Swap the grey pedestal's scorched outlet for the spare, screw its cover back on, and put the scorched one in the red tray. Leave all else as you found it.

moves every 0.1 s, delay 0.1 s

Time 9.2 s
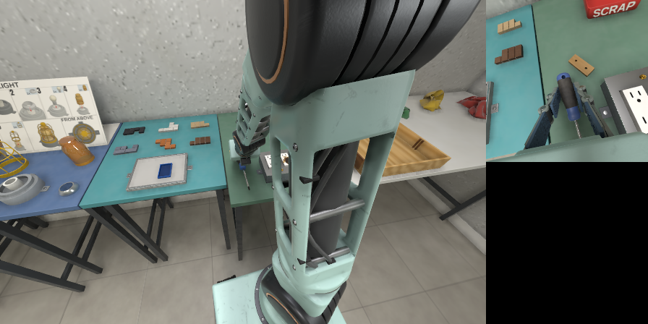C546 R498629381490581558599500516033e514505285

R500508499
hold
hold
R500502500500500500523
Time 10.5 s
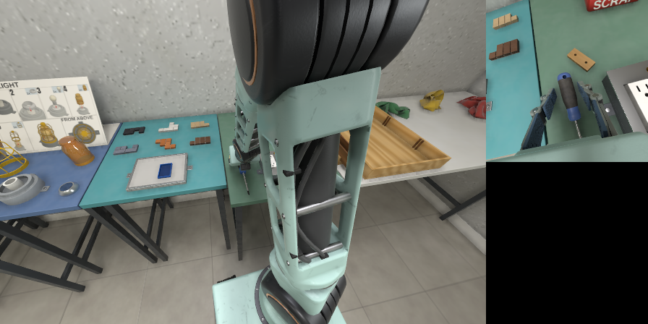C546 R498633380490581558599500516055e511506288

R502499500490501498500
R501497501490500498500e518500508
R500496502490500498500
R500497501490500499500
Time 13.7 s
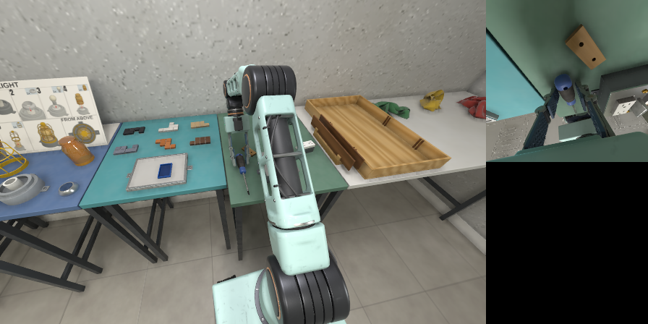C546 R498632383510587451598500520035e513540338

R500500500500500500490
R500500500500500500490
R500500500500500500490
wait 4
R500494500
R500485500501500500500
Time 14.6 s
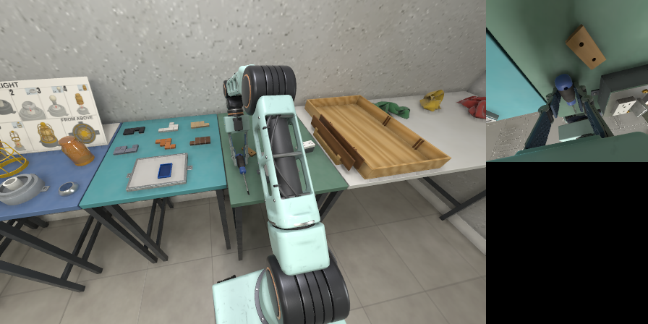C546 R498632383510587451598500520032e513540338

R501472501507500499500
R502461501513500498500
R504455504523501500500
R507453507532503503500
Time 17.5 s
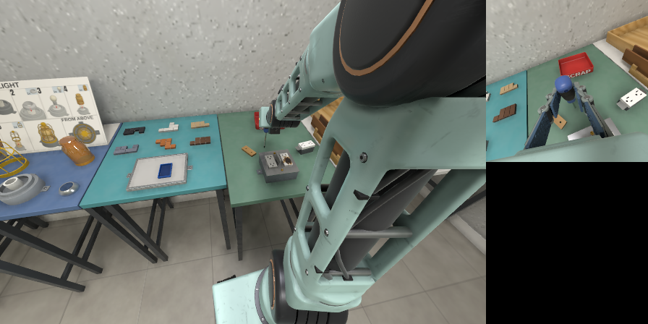C546 R525597404499561580600500501033e527503278

R501506500479500499500
R502506500479500499500
R502506500479500500500
R502506500479500500500
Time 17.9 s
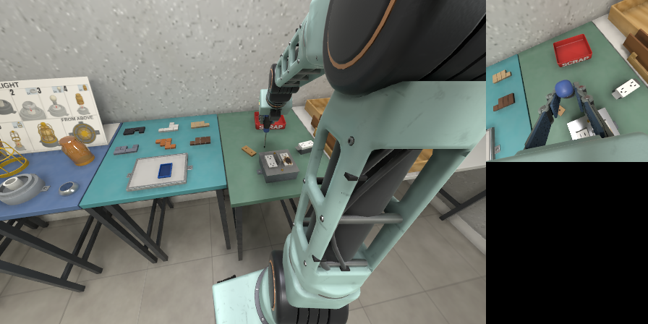C546 R525596404499581559600500501032e527504284

R502506501479500499500
R501506501479500499500
R501505501479501499500
R501505500481501499500
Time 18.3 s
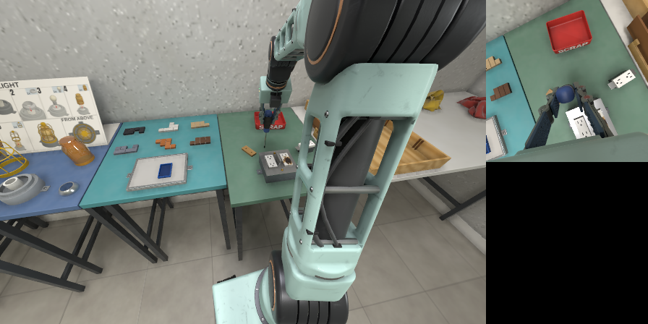C546 R525596405499594534600501502032e527507297

R501505500484500499500
R501505500487500499500
R501505500491500500500
hold
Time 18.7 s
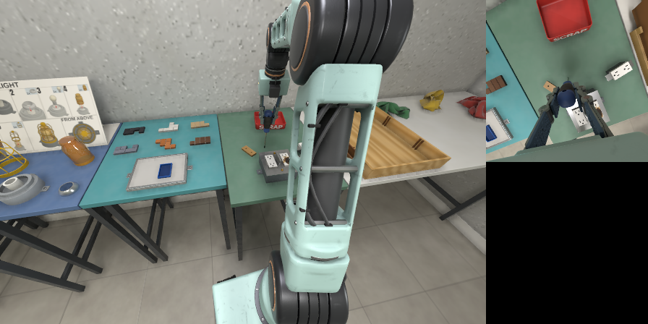C546 R525596406500599513600500501031e527513310

hold
hold
hold
R500500499
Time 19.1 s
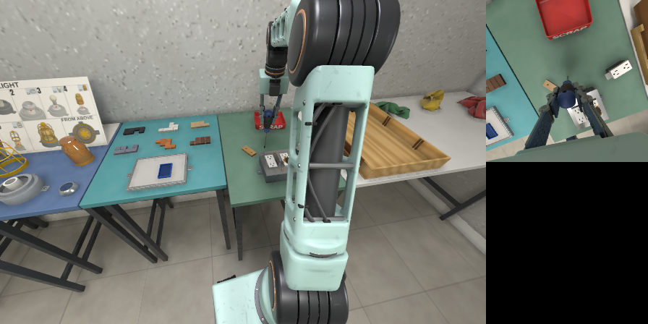C546 R525596406499599511600500501031e527514312

R500494498498502500500
R501485497498513501500
R502479495499526502500
R504480492499539502500
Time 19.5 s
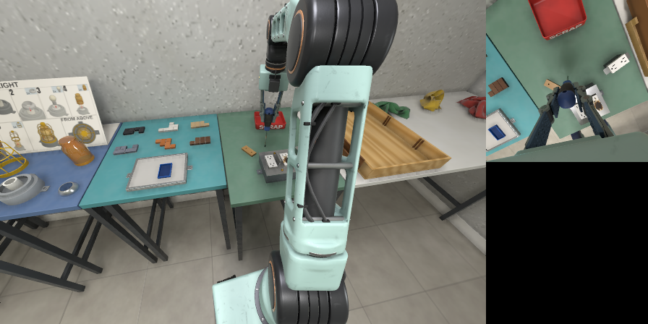C546 R526592405500600508599501488031e527514312

R504482490498547503500
R504484488498551503500
R505485488498553503500
R505487488498553502500
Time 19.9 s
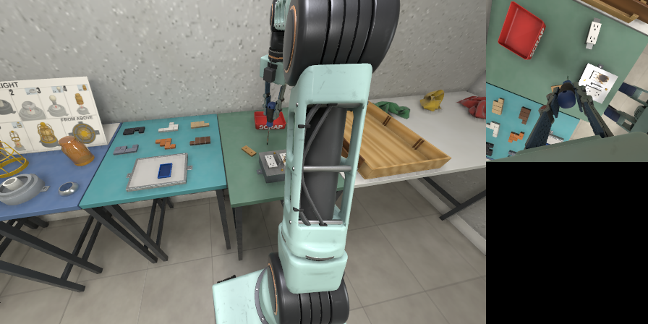C546 R527585400500600506567504426031e525513309

R505489488498552502500
R504489488499553501500
R505489487499553501500
R505490487498552501500
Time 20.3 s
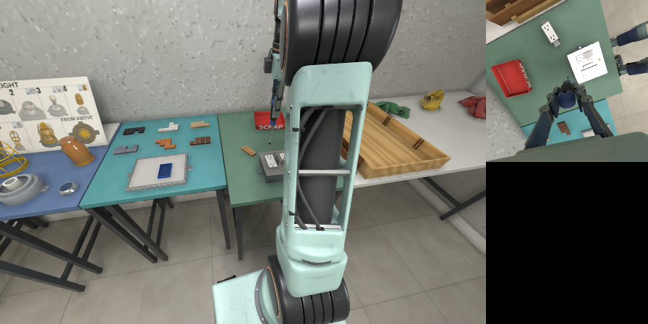C546 R529580395501600503495503400031e522511306

R506491486498552500500
R507492484499552499500
R507495483499551499500
R506501484499546500500
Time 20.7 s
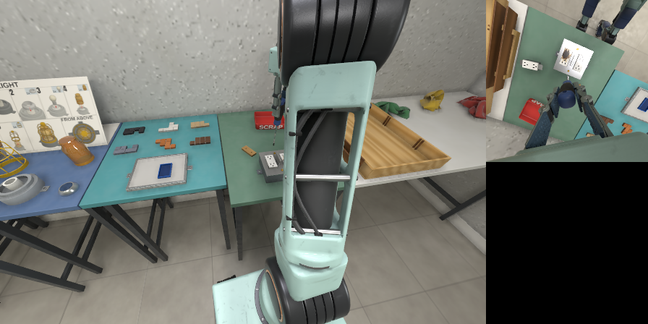C546 R532576388502600500426501433031e521510302

R504507488499538500500
R503509492499526499500
R501508497499516499500
R500505499500508499500
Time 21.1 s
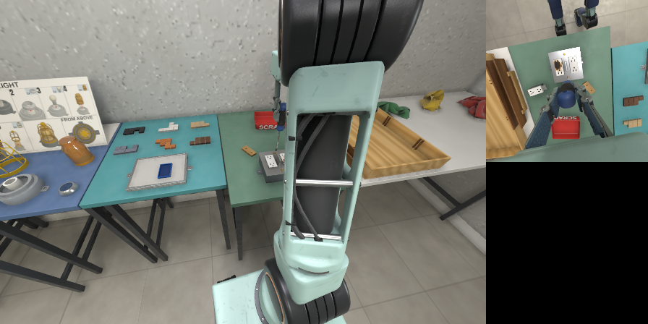C546 R534579384502600497403501476031e520508299

hold
hold
hold
hold
hold
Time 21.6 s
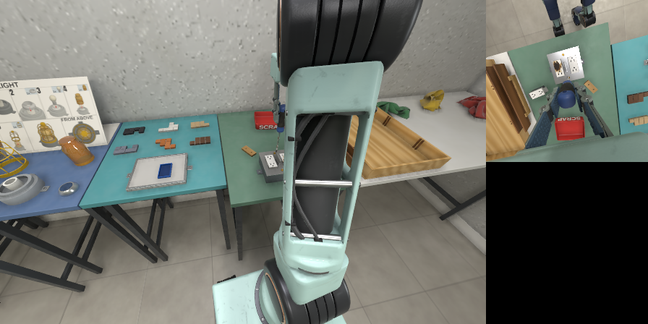C546 R534580384502600497402502480031e520508298

hold
R499503505
R498507509500500501500
R498508507
R499507502
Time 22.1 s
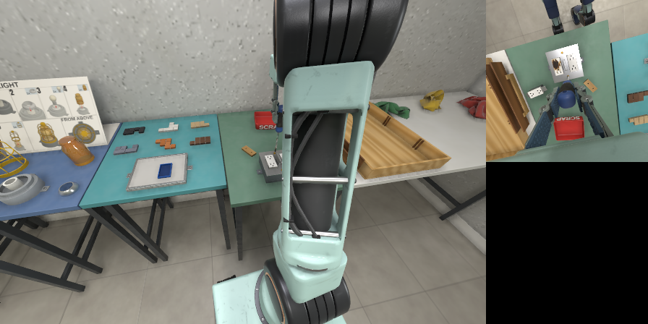C546 R533582386502600497402501480031e520509300

R500506499
R500506500
hold
hold
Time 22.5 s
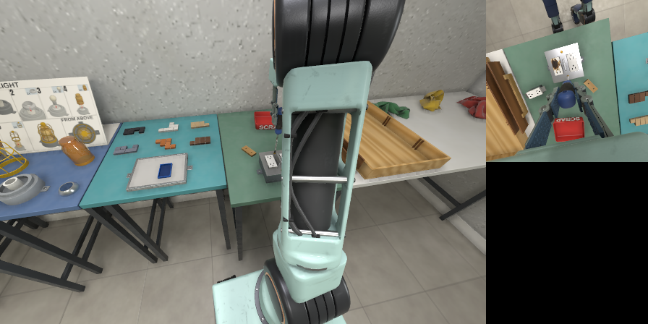C546 R533584386502600498402501480031e520509301

R500503501499493500500
R500503501499483500500
R500503500500466500500
R501503500500450500500
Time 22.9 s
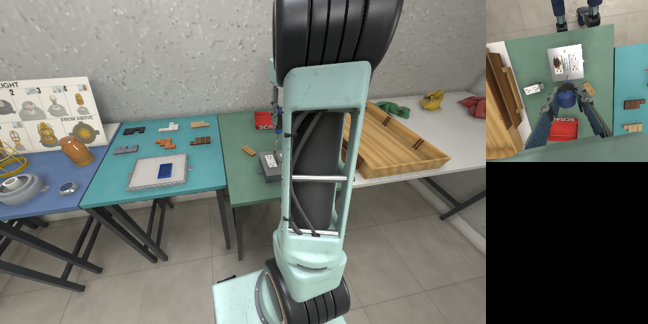C546 R533584386502600497407501464031e520509302

R501503500500442500500
R501503501500441500500
R501503501500441499500
R501503501500442499500
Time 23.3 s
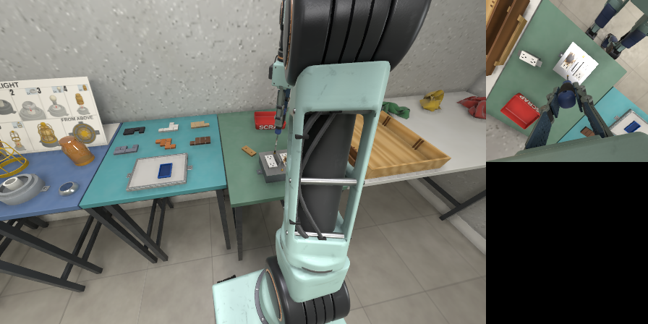C546 R533583386503600500465501406031e522508300

R501503501500441499500
R501503501500441499500
R501503502500441499500
R501503502500442500500
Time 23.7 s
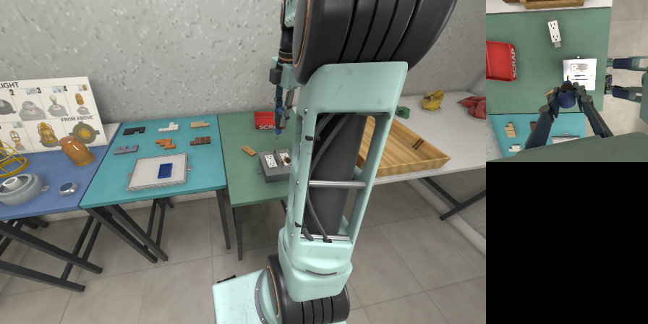C546 R533583386502600502549501413031e524508298

R500503501501441500500
R500503501501441500500
R499503501501441499500
R500503501500441500500
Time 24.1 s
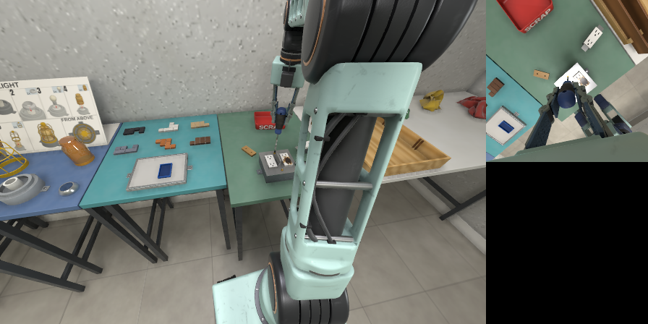C546 R533583387499600503598501481031e527507297

R500503501500441500500
R500503500500441500500
R499503500501441500500
R500503500501442500500
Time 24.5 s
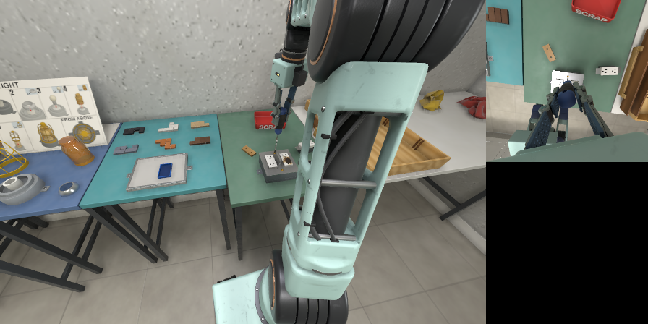C546 R533583386497600502578501563031e529508298

R500503501500442500500
R500503501500440500500
R500503500501440500500
R500503500501441500500
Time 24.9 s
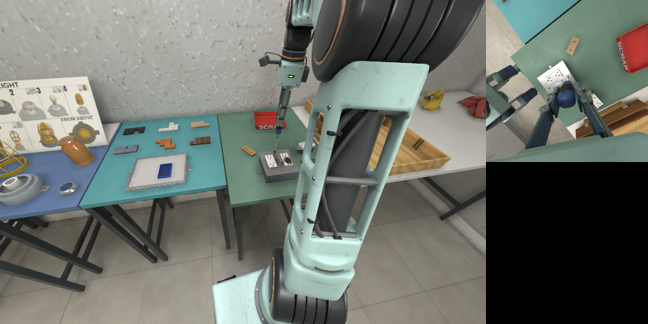C546 R533583386496600498502502600031e531509300

R500503501501442500500
R500503501501444500500
R501503501501458500500
R500503501501474500500
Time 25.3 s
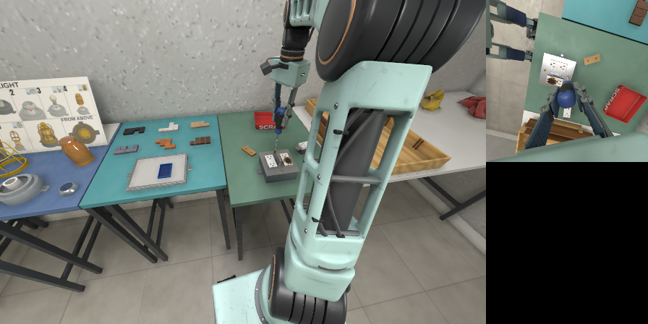C546 R533583386499600496428501570031e533509301

R500503501501488500500
R500503501
hold
hold
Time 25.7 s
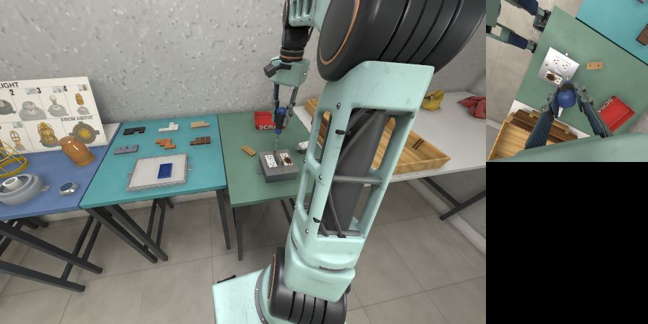C546 R533583386499600497418501558031e533509301

R500500501
R500498500500501501500
R500497500500509501500
R500498500500521500500
R500499500500537500500
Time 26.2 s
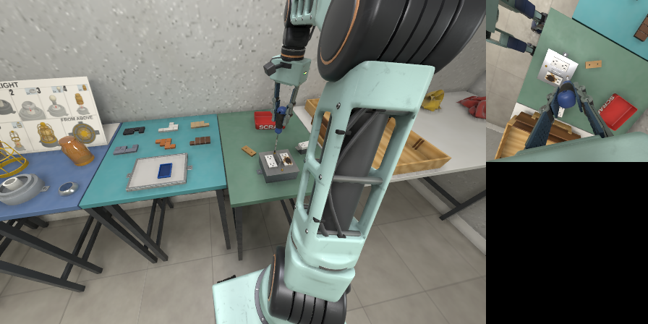C546 R533583386498600497424501565031e533509301

R500500500500551500500
R500500499500557500500
R499500499500559500500
R499500500500559500500
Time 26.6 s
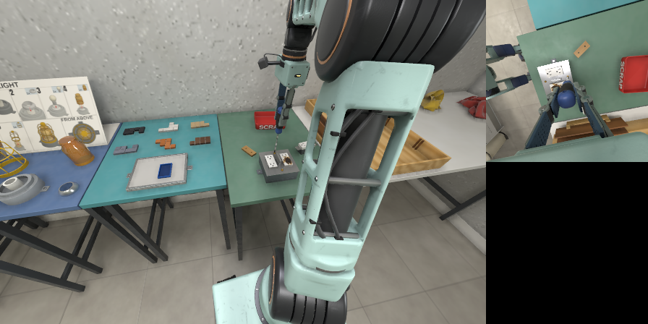C546 R533583386496600499490501599031e532508300

R500500500500559500500
R500500500500560500500
R500499501500560500500
R500499501500560500500
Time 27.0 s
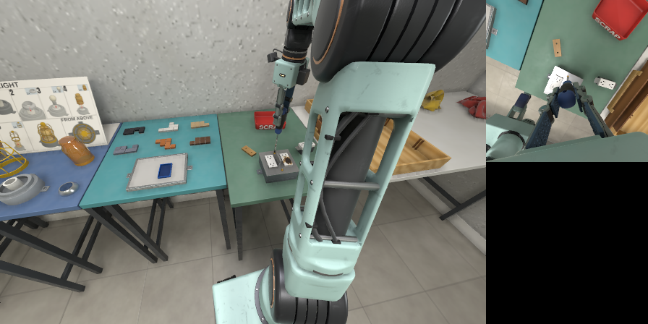C546 R533583386497600502571501571031e529507297

R500500500500559500500
R500500500500559500500
R500500501500559500500
R500500501500559501500
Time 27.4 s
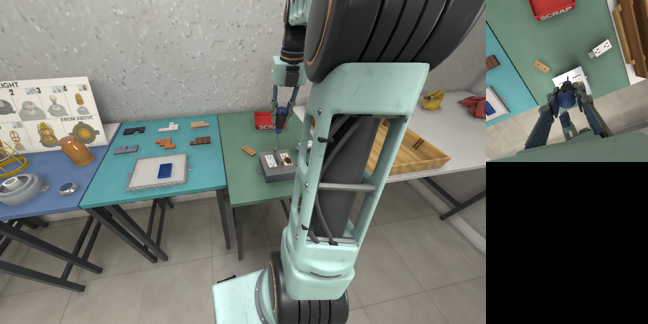C546 R533583386500600504600501490031e527507296

R500500500500560500500
R500500500500560500500
R500500500501559500500
R500500500501559500500
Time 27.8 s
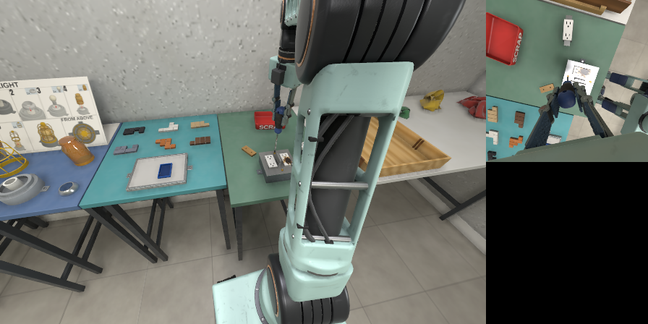C546 R533583386503600503555501416031e525507297

R500500500501559500500
R501500500500559500500
R501500500500557500500
R500500500500544500500
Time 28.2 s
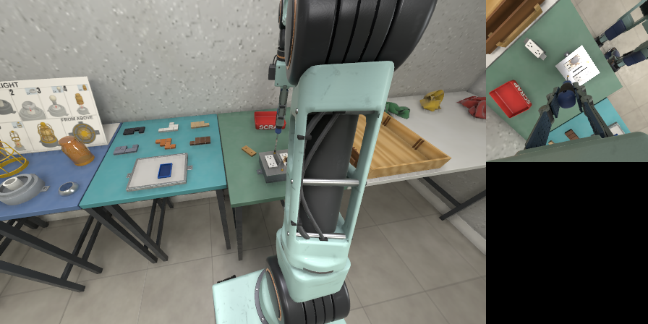C546 R533583386504600500470501404031e522508299

R500500500501529500500
R500502500501515500500
R500504500500503500500
R500504501500491500500
